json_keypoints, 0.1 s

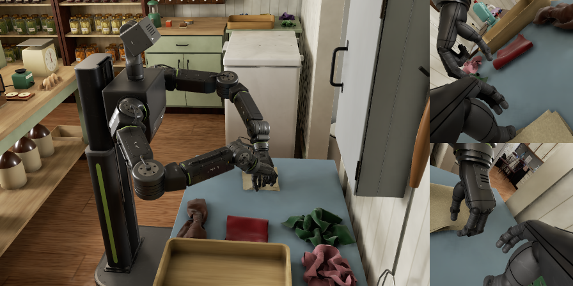R 552 -244 851, 7 6 -100, 81 59 9, 44, tips 12 11 104, 20 67 105, 5 67 105, -8 34 56, -18 33 49. L 539 -146 802, 3 -10 -99, -23 97 -10, 25, tips 13 -21 104, 20 -58 105, 5 -58 105, -9 -34 55, -18 -33 50. Base. Camera 561 -1469 1675, -13 87 -47, 99 13 -3
{"right": {"points": [543.3, -250.2, 970.9, 526.4, -262.2, 848.5, 577.6, -224.9, 854.3], "thumb": [12.4, 11.1, 104.2], "index": [20.3, 67.3, 105.2], "middle": [5.5, 67.3, 105.0], "ring": [-8.3, 34.0, 55.7], "little": [-18.3, 33.4, 49.3]}, "left": {"points": [535.3, -134.4, 921.1, 533.3, -124.1, 799.5, 543.9, -167.8, 804.0], "thumb": [12.5, -20.6, 104.3], "index": [19.8, -58.3, 105.3], "middle": [5.2, -58.4, 105.3], "ring": [-8.6, -34.1, 55.2], "little": [-18.3, -33.3, 49.8]}, "base": [0.0, 0.0, 0.000]}

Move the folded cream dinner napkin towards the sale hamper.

{"right": {"points": [543.3, -250.5, 970.9, 526.2, -262.6, 848.5, 577.7, -225.1, 854.3], "thumb": [12.5, 10.9, 104.2], "index": [20.3, 66.7, 105.3], "middle": [5.4, 66.6, 105.0], "ring": [-8.3, 33.6, 55.2], "little": [-18.0, 33.4, 48.5]}, "left": {"points": [533.9, -125.2, 944.6, 532.4, -121.1, 822.5, 545.6, -164.0, 829.4], "thumb": [12.6, -20.3, 104.3], "index": [19.8, -58.4, 105.4], "middle": [5.1, -58.5, 105.2], "little": [-17.6, -33.5, 49.0]}, "base": [0.1, 0.0, 0.000]}
